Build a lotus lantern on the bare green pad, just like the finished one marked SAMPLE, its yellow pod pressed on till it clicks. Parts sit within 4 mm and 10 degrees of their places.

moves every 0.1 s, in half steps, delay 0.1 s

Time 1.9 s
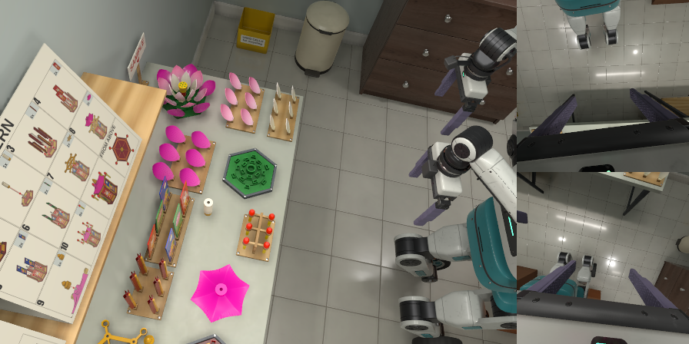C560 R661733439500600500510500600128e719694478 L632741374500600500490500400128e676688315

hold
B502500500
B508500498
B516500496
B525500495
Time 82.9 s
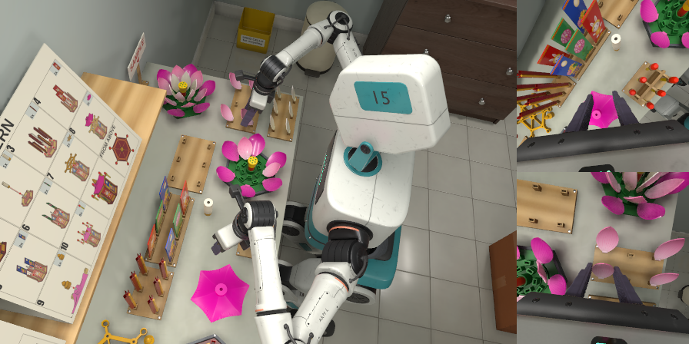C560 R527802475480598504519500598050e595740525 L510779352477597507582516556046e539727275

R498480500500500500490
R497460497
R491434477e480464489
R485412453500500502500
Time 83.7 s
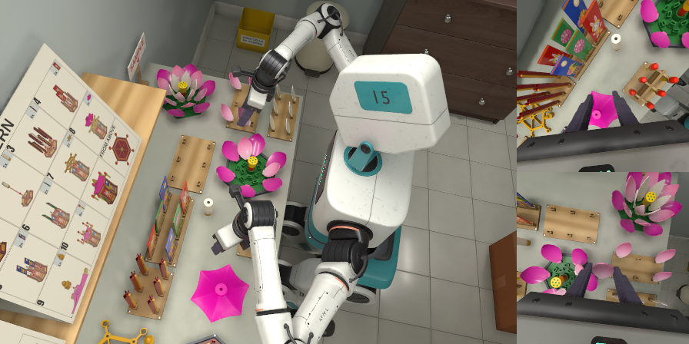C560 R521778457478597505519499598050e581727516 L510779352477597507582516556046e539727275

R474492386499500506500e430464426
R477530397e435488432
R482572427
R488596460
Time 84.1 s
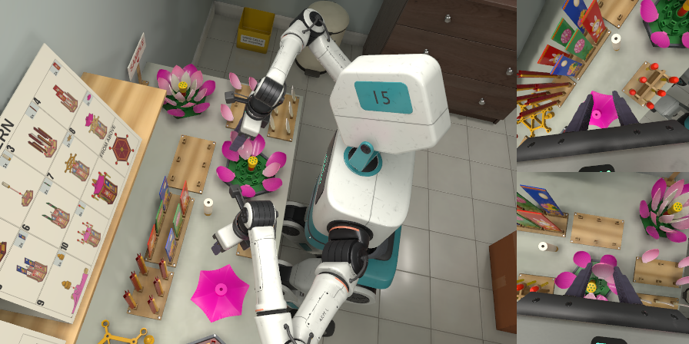C560 R516779433476597506519499598050e564719500 L510779352477597507582516556046e539727275

R496584483
R499556496
R500528500500500502500
hold
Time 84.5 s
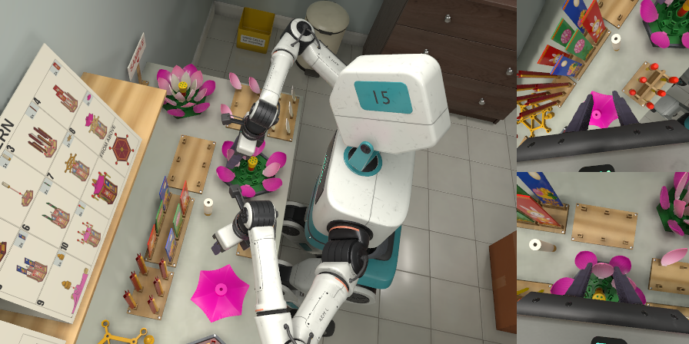C560 R515795429475597505519500598050e558726497 L510779352477597507582516556046e539727275

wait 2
R500502500
R498504500
R498508500
R500512500
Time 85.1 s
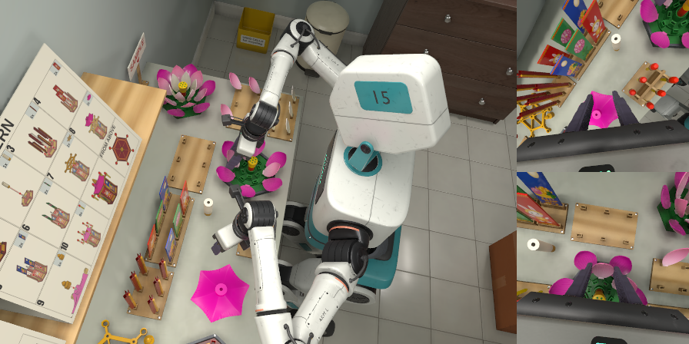C560 R515795429475597505519500598050e558727497 L510779352477597507582516556046e539727275

R500516500
R500516500
hold
hold
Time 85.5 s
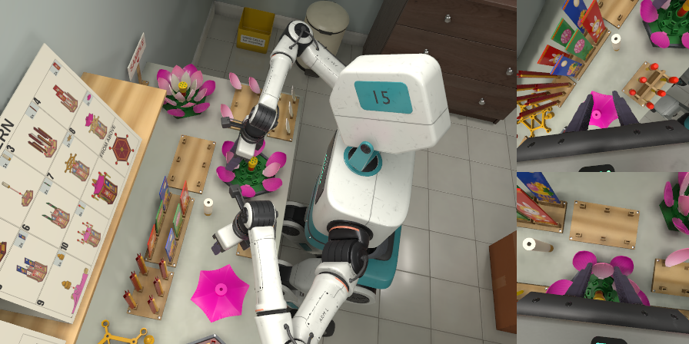C560 R515798430475597505519500598050e557729497 L510779352477597507582516556046e539727275

R500500500
hold
R500500500500498500510
R500500500500498500507
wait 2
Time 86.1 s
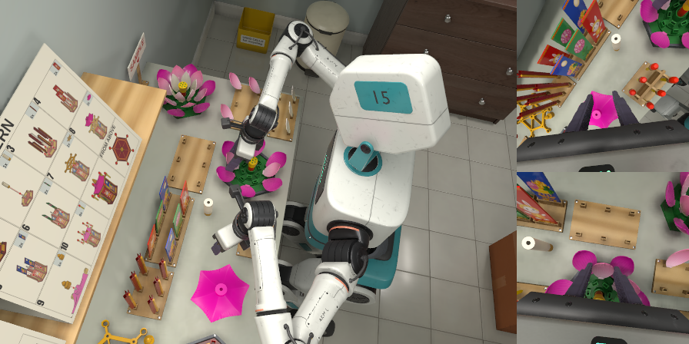C560 R515799429475597505518500598050e557729497 L510779352477597507582516556046e539727275

hold
hold
R500496500
R500478500
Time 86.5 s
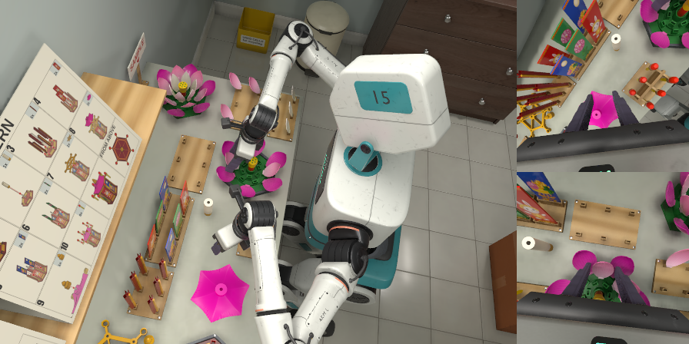C560 R515799429475597505518500598057e557729497 L510779352477597507582516556046e539727275

R500454500500500500504
R501428504
R498412514499500498500e522458504
R496430548500502494500
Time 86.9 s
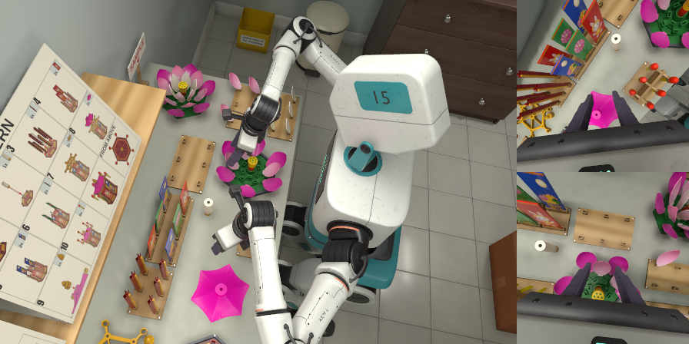C560 R515787430475597504518500598057e559725497 L510779352477597507582516556046e539727275

R493462585498502491500
R491494609499500489500
R492512620499500487500
R491522624499500487500
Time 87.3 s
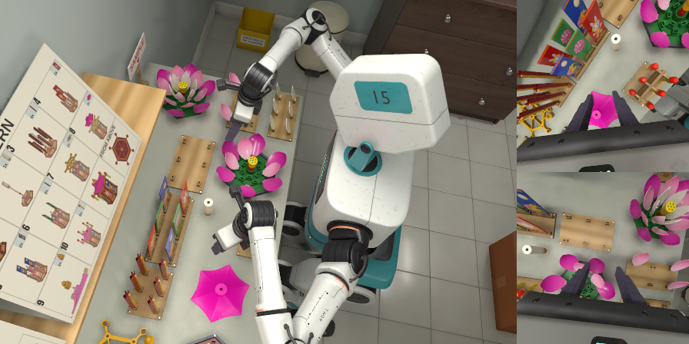C560 R513780449481598503519500598061e568724506 L510779352477597507582516556046e539727275

R490528621499500489500e547528543
R489544607499500489500
R490556586500500492500
R493554552
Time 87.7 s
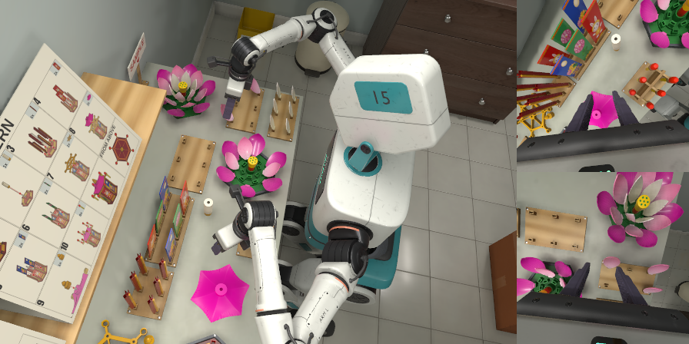C560 R511788474490600501519501598061e578731516 L510779352477597507582516556046e539727275

R495542519
R498522501502500500500
hold
hold
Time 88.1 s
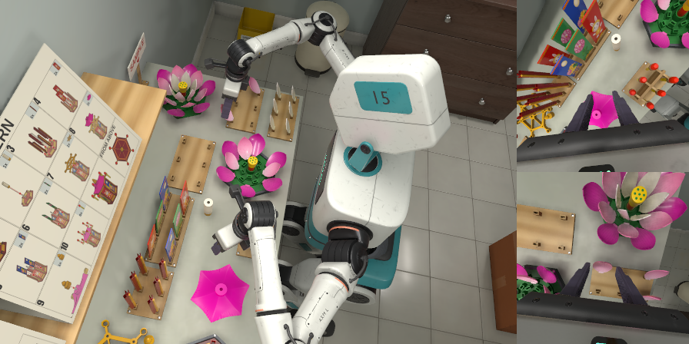C560 R510795479491600501519500598061e579736518 L510779352477597507582516556046e539727275

hold
hold
R498510500
R498520500
R498526500
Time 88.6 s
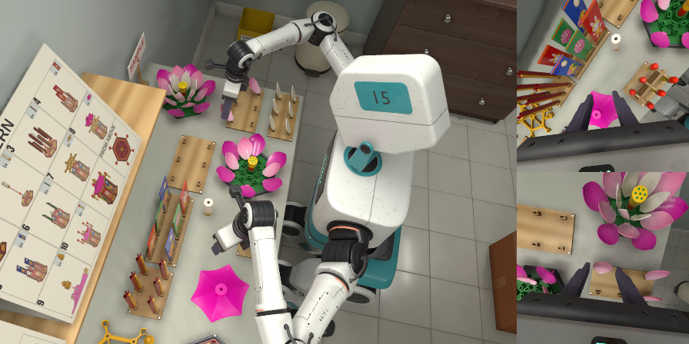C560 R510797479491600502519500598061e579736518 L510779352477597507582516556046e539727275

R498524500
R500518500
R500512502500500500460
R498506501500500500460
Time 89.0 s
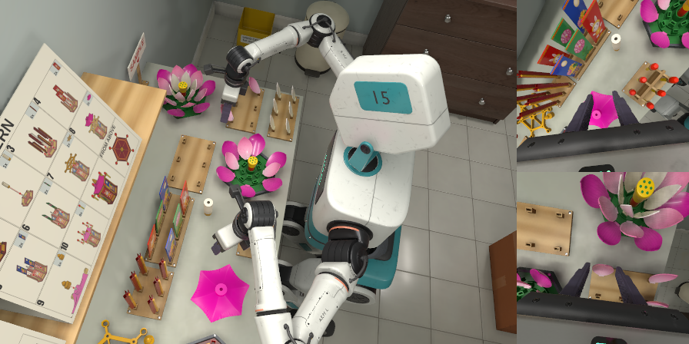C560 R510801479491600502519500598061e579738518 L510779352477597507582516556046e539727275

R498502500500500500460
hold
R500498500500500500460
R500500500500500500490
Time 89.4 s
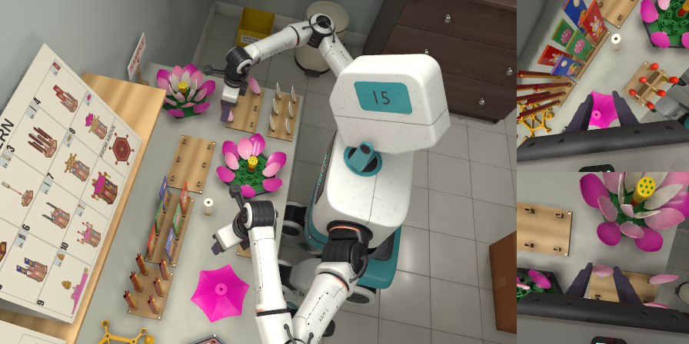C560 R510802479491600502519500598050e579738518 L510779352477597507582516556046e539727275

R500496500500500500490
R500482500500500500490
R500462498500502500500
R504436491498514500500
R511418482499528498500e493454486
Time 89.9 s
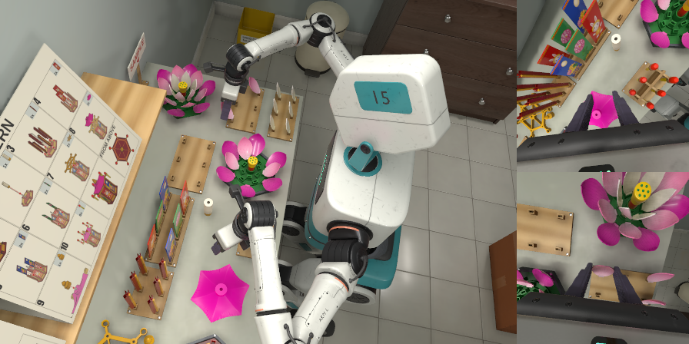C560 R510798479491600502519500598050e579737518 L510779352477597507582516556046e539727275

R525418465499552496500
R540434450499576496500
R547456444499586496500
R550472441499590496500
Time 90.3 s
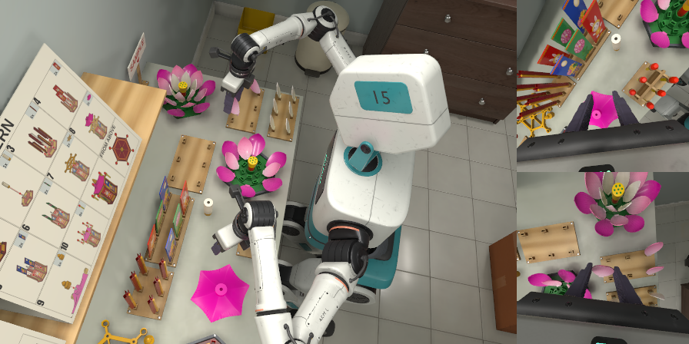C560 R515781471494600504555500584050e577727514 L510779352477597507582516556046e539727275

R550484441499592496500e489464477
R550490441501592496500
R551492439503592497500
R551492439505592497500
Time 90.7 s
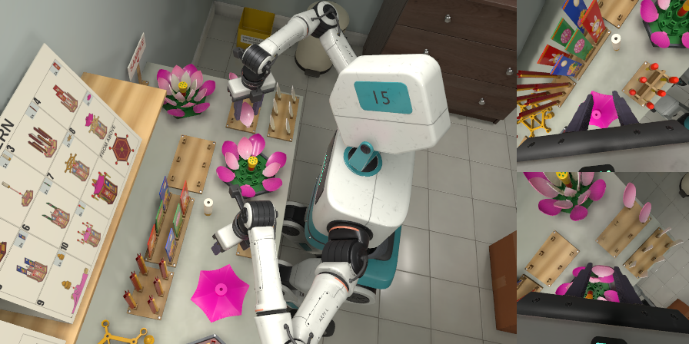C560 R526776458500600507595498530050e575720510 L510779352477597507582516556046e539727275

R550494441506592500500e490458466
R550500443506588500500e494456466
R544518447506578500500
R536540458506566501500
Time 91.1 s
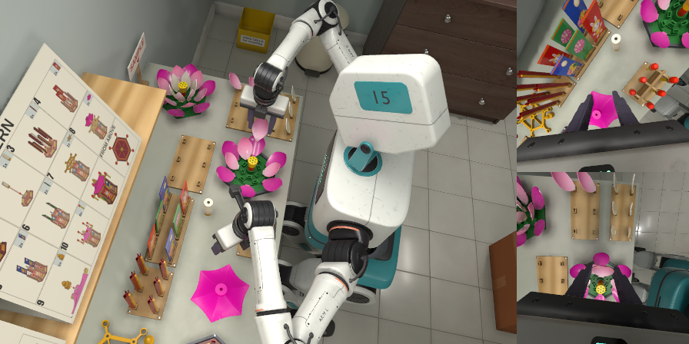C560 R537775445506599510593498463050e573711502 L510779352477597507582516556046e539727275

R521566474504540501500
R509582490500516500500
R503572497
R500548500e491514502
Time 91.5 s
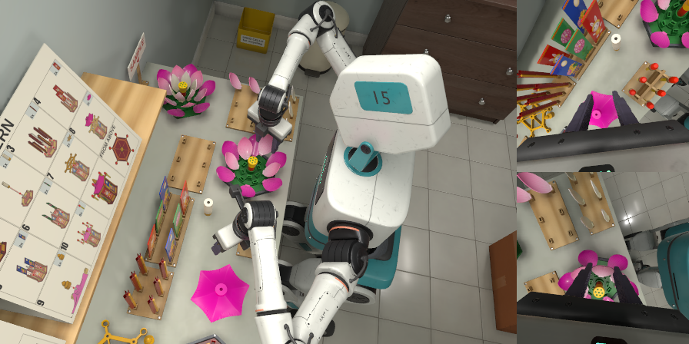C560 R542789439509599511576500435050e568712499 L510779352477597507582516556046e539727275

R498522500
hold
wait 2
R501500502
R501504502
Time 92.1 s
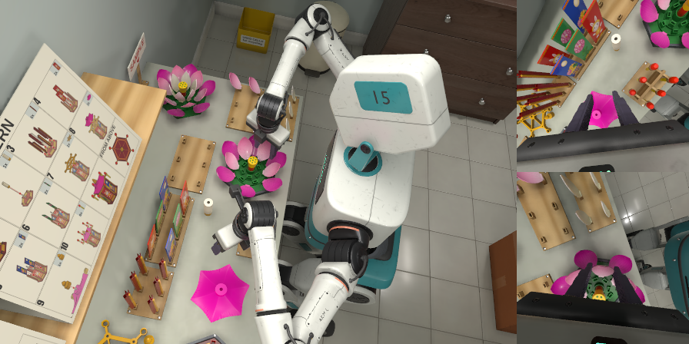C560 R542795439509599510576500435050e567713499 L510779352477597507582516556046e539727275

R500508502
R500512500
R500514500
R500516500
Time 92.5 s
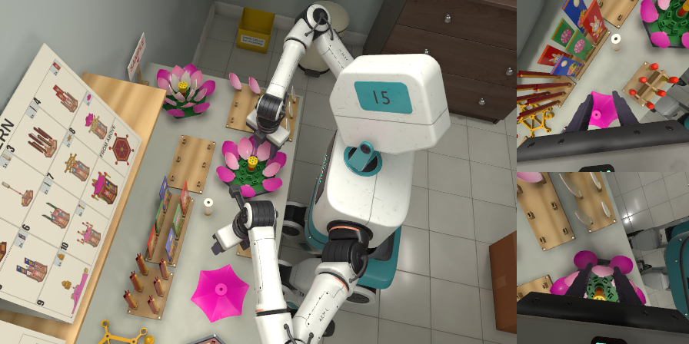C560 R542797439509599510576500435050e567714499 L510779352477597507582516556046e539727275

hold
hold
R500500500
hold
R500500500500500498510
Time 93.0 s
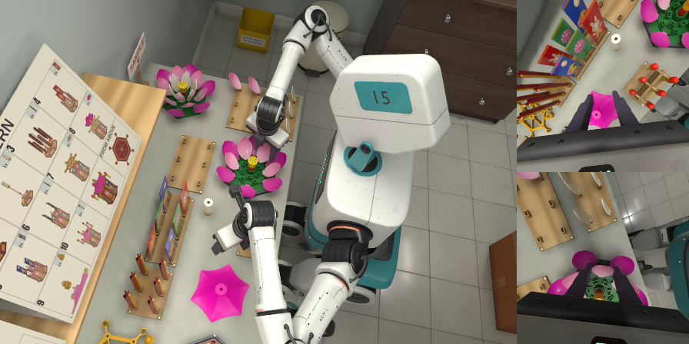C560 R542799439509599510576500435050e566715499 L510779352477597507582516556046e539727275

R500500500500500498507
hold
hold
hold
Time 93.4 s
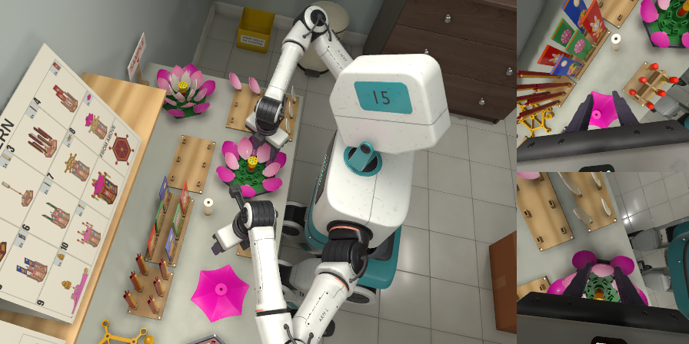C560 R542799439510599510576499435058e566715499 L510779352477597507582516556046e539727275

hold
R500496500
R500478500
R500456500500500500504
R499430504500502502500
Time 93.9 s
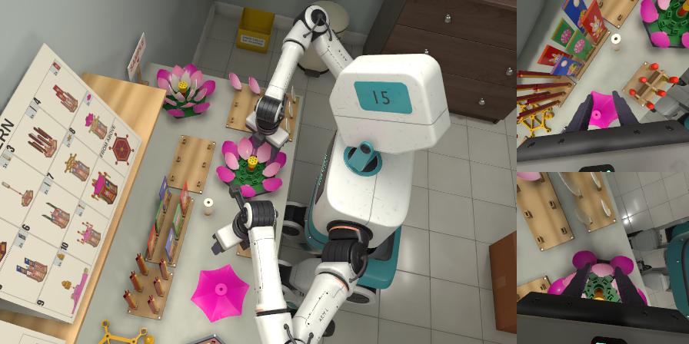C560 R542797439510599510576499435057e566715499 L510779352477597507582516556046e539727275

R499414510501506502500
R496426538500516506500
R494454571499528510500e567490546
R493484599500540515500
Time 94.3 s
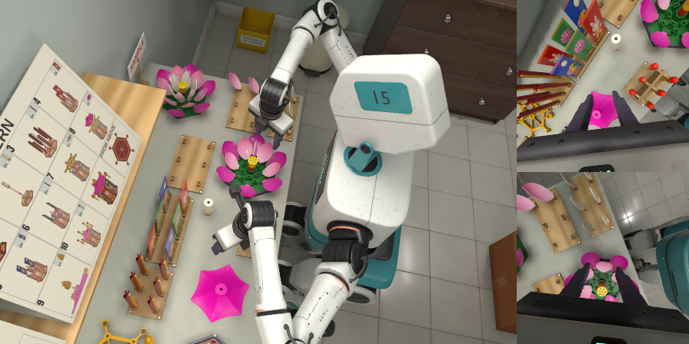C560 R542781443507599510572502430061e573709502 L510779352477597507582516556046e539727275

R492502613499548518500
R490512619497550518500
R490516621497550518500
R490518621497550518500
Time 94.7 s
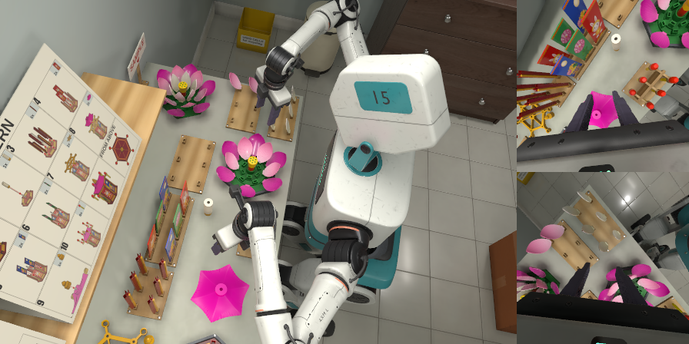C560 R540780467498600507544507410061e593715517 L510779352477597507582516556046e539727275

R490516621496550517500e587556539
R490518621494550517500e583558530
R488522619492550516500e573556521
R486538602492542515500
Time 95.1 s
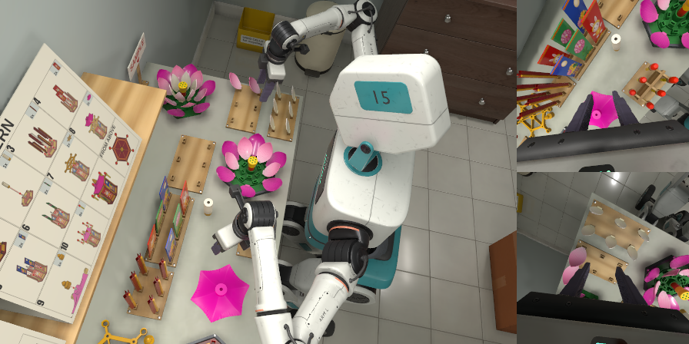C560 R538783493487599504506505400061e612728526 L510779352477597507582516556046e539727275

R485550581495532511500
R486548548499518506500
R489538518
R495522503502502500500
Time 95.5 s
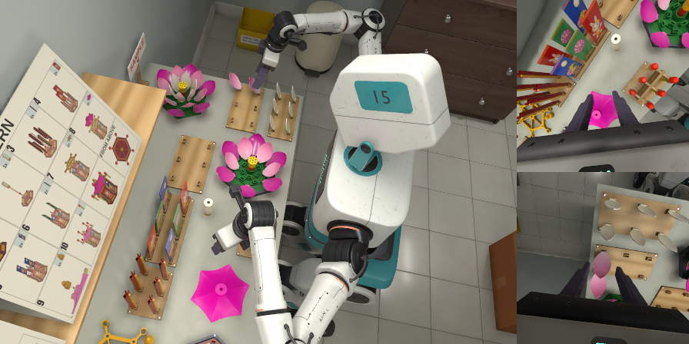C560 R535793510480598503482499402061e621737528 L510779352477597507582516556046e539727275

hold
hold
hold
R498510500
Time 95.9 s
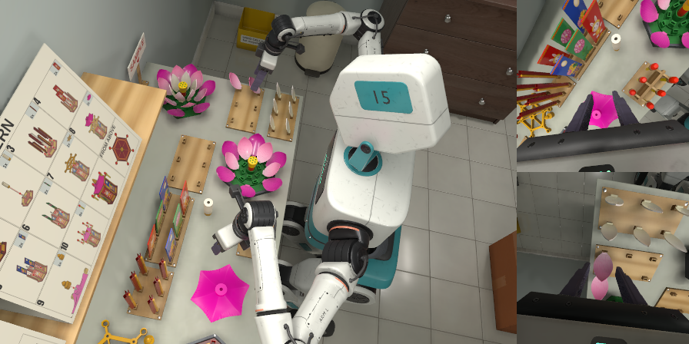C560 R535795511480598504481500402061e620738528 L510779352477597507582516556046e539727275

R496518499
R496524501
R496524501
R496518501
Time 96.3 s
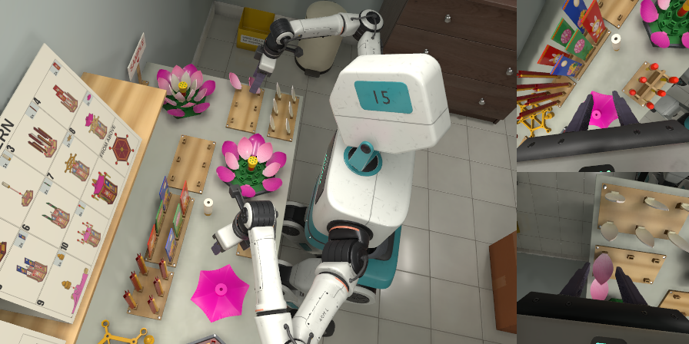C560 R534799511480598504481500402061e620738528 L510779352477597507582516556046e539727275

R498512500500500502460
R498506500500500502460
R500502500500500500460
hold
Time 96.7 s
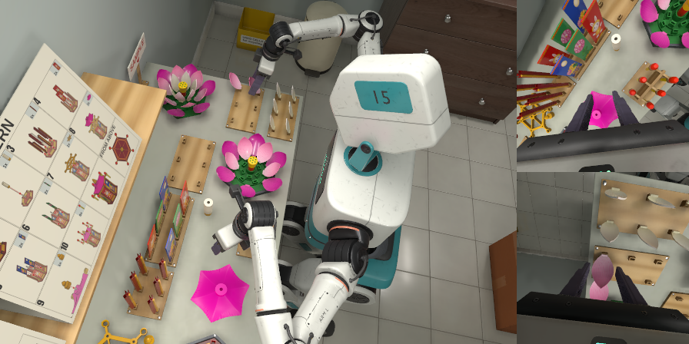C560 R534802511479598504481500402060e620739528 L510779352477597507582516556046e539727275

R500500500500500500460
R500500500500500500490
R500496500500500500490
R500482500500500500490
R497464495500498500500
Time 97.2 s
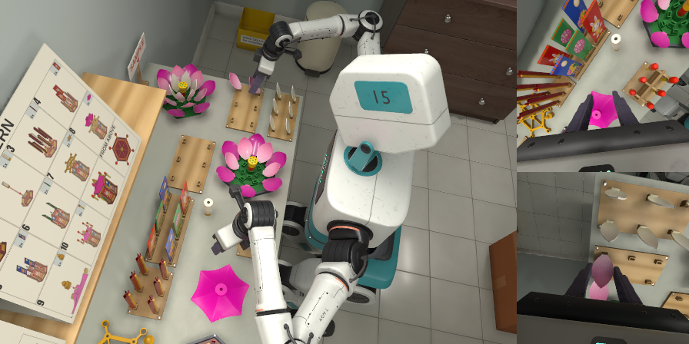C560 R534801511479598504481500402050e620739528 L510779352477597507582516556046e539727275

R493446471500490500500
R489436439500482498500e469462494
R486442408500472498500e455450489
R486456387499464498500e444448484
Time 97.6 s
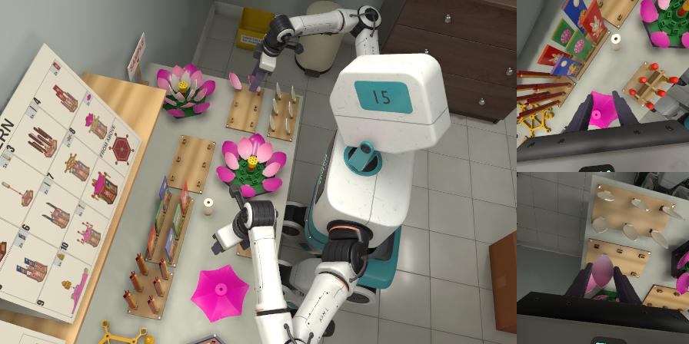C560 R532789501479598502491500400050e616735527 L510779352477597507582516556046e539727275

R484466378498462500500e441452481
R484470376496462499500e436456477
R485470374496462499500e435456473
R483470374498460501500e431454464
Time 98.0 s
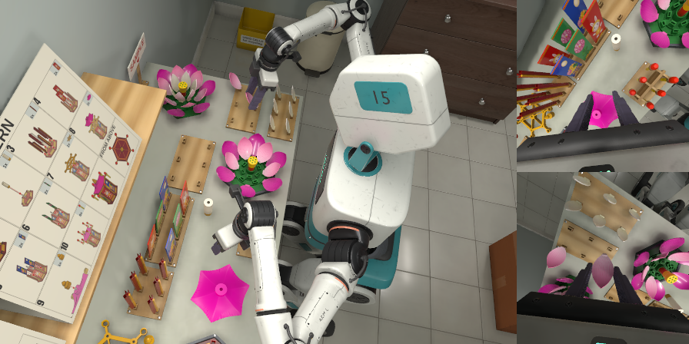C560 R528781475481598496519500402050e603723523 L510778352477597507582516556046e539727275

R483470374497460503500e430458457
R484470376495462503500e431462453
R482470376495462503500e431464447
R483472374495460503500e431468441
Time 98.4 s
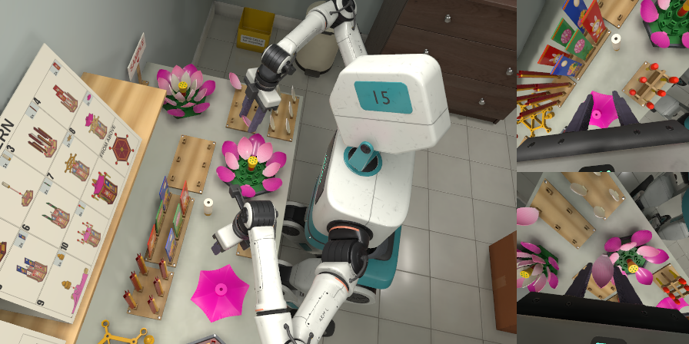C560 R525775448482598490547499412050e588713514 L510778352477597507582516556046e539727275

R483480374497460505500
R484494378497462505500
R487526400497470505500
R488556427497478505500
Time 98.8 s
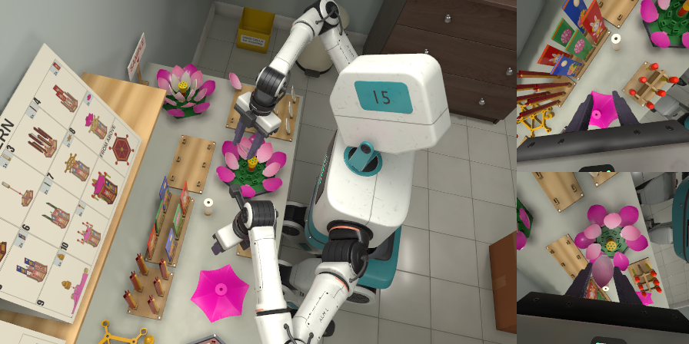C560 R522772421483597483570500429050e572708499 L510779352477597507582516556046e539727275

R493584463497488503500
R497598489e477534500
R500582500e487526503
R500552502e491518504
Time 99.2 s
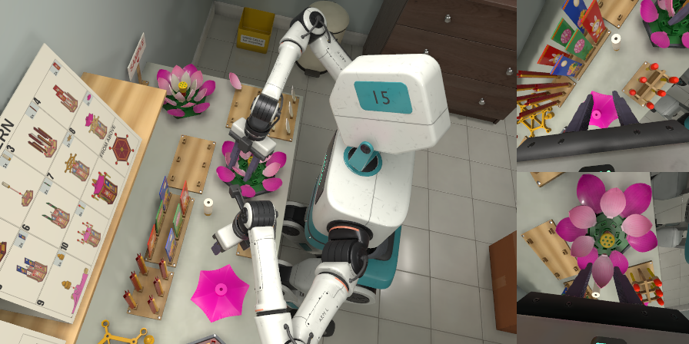C560 R520790413483597481576500435050e563713494 L510779352477597507582516556046e539727275

R500524502e495508503
hold
R500500500
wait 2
R500500500
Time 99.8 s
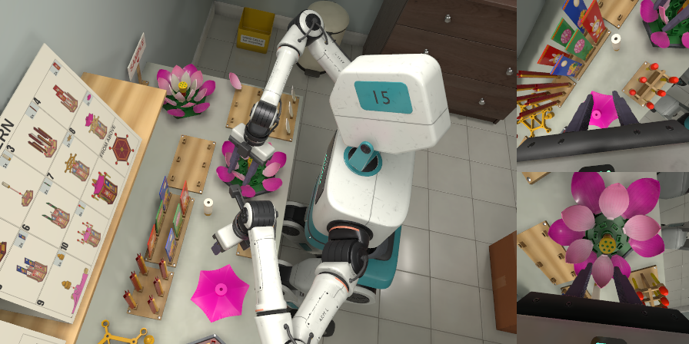C560 R520795414483597481575500434050e562715494 L510779352477597507582516556046e539727275

R500504502
R501508502
R502512500
R500516500
R500516500
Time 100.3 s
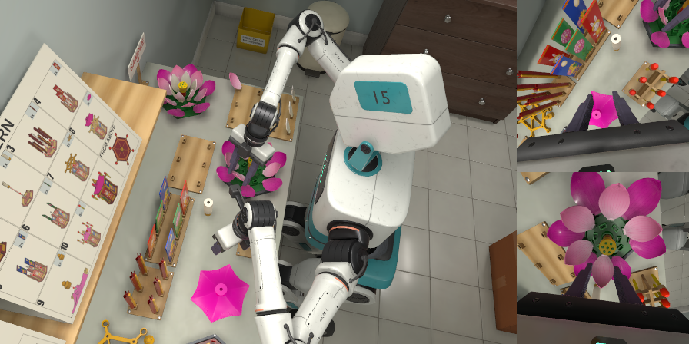C560 R521797414483597481575500434050e561716494 L510779352477597507582516556046e539727275

R500510500
R500502500498498500500
hold
hold
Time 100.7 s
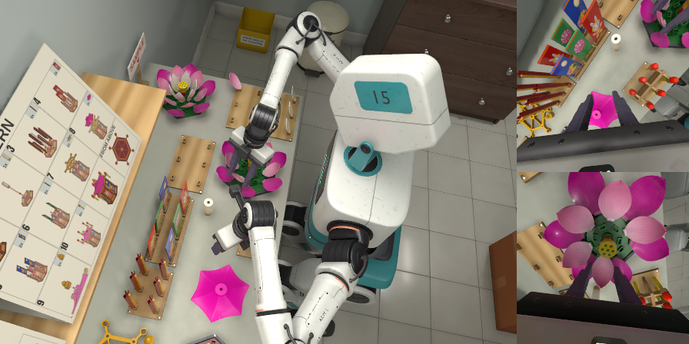C560 R521799414483597480576500435050e561717495 L510779352477597507582516556046e539727275

R500500500500502500510
R500500500500502500507
hold
hold
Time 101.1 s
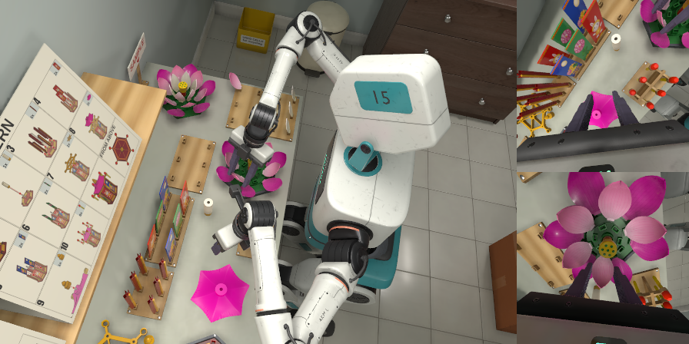C560 R521799414483596480575499434051e561717495 L510779352477597507582516556046e539727275

R500496500
R500478500
R500456500500500500504
R500430502
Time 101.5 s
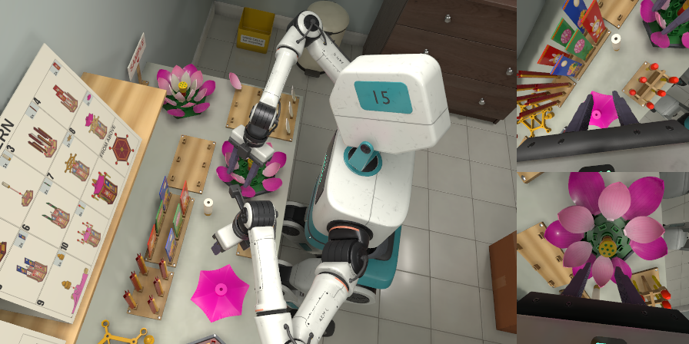C560 R521797414483596480575499434057e561716495 L510779352477597507582516556046e539727275

R499412512500502498500
R499424543502512499500
R501448577503524497500e550482538
R500474603501532494500e561496553
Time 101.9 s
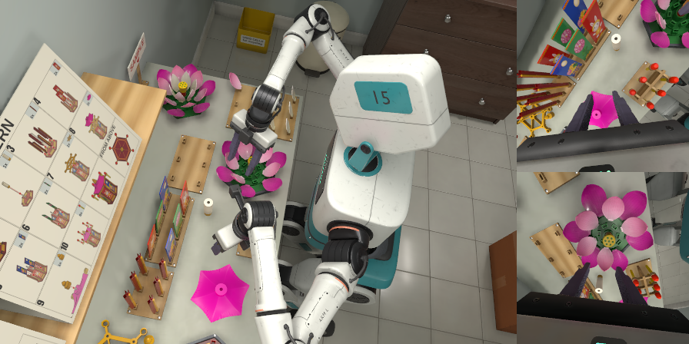C560 R520780418483597481573500431061e567711497 L510779352477597507582516556046e539727275

R498494619501536494500e563510560
R499504624503538497500e564518558
R501506624503538497500e561522551
R501506624503538497500e561524545
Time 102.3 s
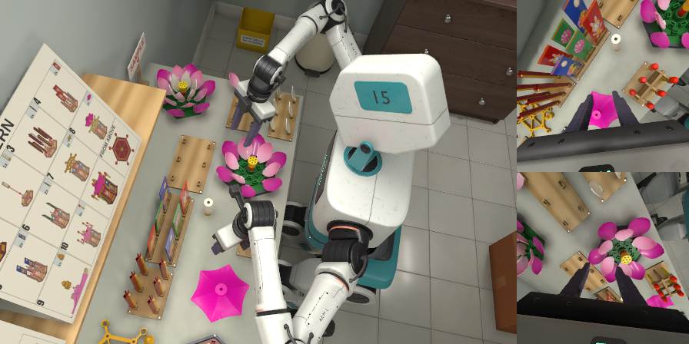C560 R520777443481597486552498415061e581713510 L510779352477597507582516556046e539727275

R499506626503538497500e558522538
R499506626503536497500
R499506624504538499500
R499508624504538499500
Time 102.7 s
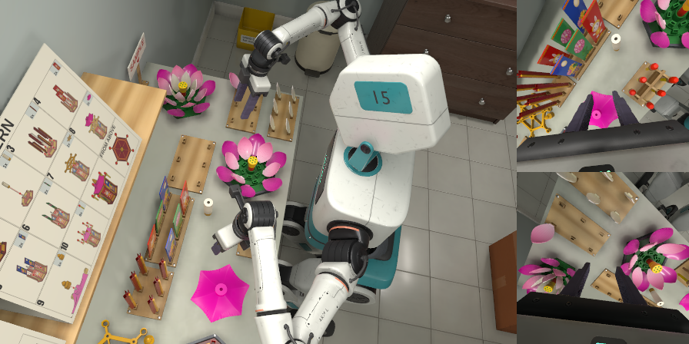C560 R521779470481598492526498404061e594719519 L510779352477597507582516556046e539727275

R499508626504538499500
R497516623502538500500e537522516
R494528618501536502500
R489548598504528501500
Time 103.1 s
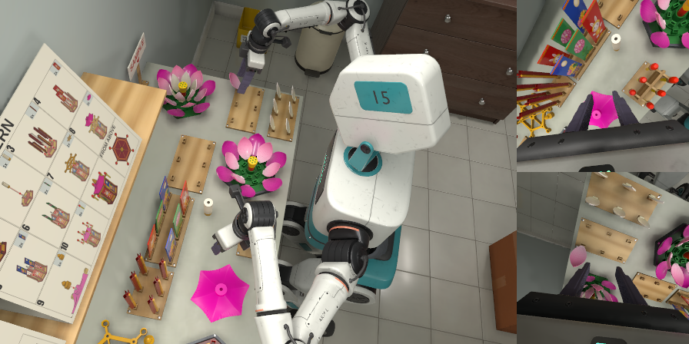C560 R521781497480598499497499400061e604725524 L510779352477597507582516556046e539727275

R486564571504520501500
R488558538502512500500
R490542514
R493522502
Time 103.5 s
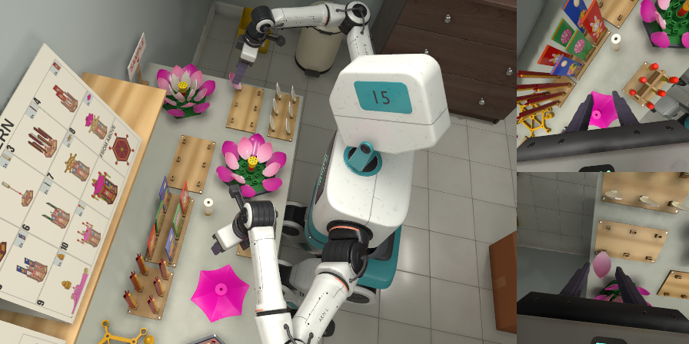C560 R518793514480598503481499402061e606730526 L510779352477597507582516556046e539727275

hold
hold
hold
hold
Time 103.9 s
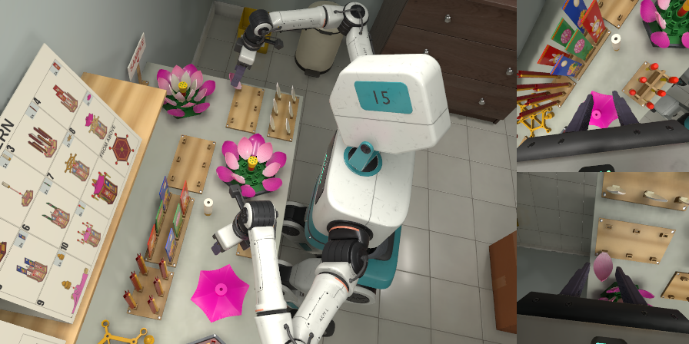C560 R518795514480598504481500402061e605731526 L510779352477597507582516556046e539727275

R498510500
R496520499
R496524501
R496522501
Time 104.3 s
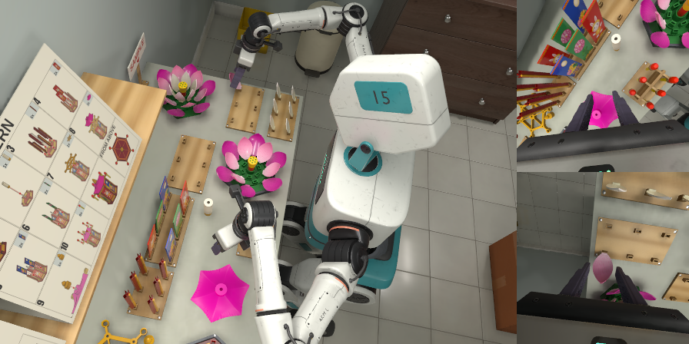C560 R517798514480598504481500402061e605731526 L510779352477597507582516556046e539727275

R496518501
R498512500500500500460
R498506500500500502460
R500502500500500502460
